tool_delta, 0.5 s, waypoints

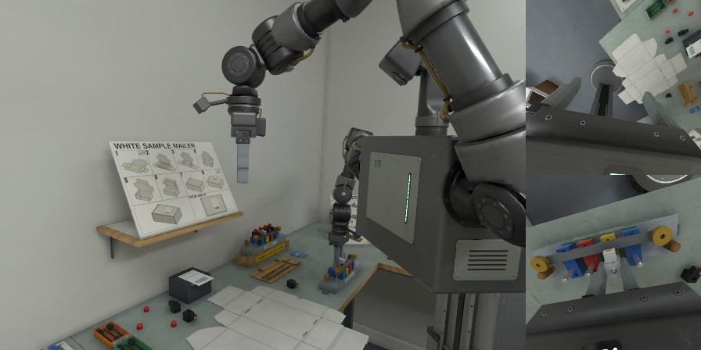R 342 514 1278, 0 100 1, -58 0 -81, 24. L -41 74 630, 0 100 0, -8 0 100, 110. Camera 605, 0 12 99, 100 -3 0

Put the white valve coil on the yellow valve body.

R500500510499501498494 L500500500
